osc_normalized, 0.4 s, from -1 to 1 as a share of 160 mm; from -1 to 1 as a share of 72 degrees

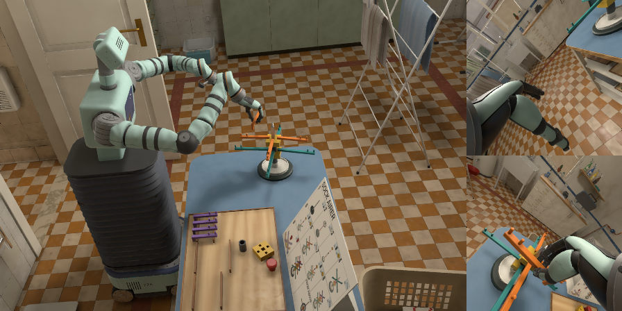R 634 -122 256, 2 2 -100, 94 -34 1, 7, tips 13 30 104, 20 49 105, 5 49 106. L 506 242 150, 0 0 -100, -100 0 0, 81, tips 13 10 103, 18 -89 104, 3 -90 105. Base. Camera 599 -1637 1256, -4 79 -61, 99 -3 -10

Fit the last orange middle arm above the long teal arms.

[0.444, 0.213, -0.164, 0.001, -0.002, 0.106, 1.00, 0.000, 0.000, 0.000, 0.000, 0.000, 0.000, 0.000, 0.000, 0.000, 0.000, 0.004, -0.001, -0.002, 0.000, 0.000, -1.00, 0.000, 0.000, 0.000, 0.000, 0.000, 0.000, 0.000, 0.000, 0.000, 0.000, 0.000, 0.000]
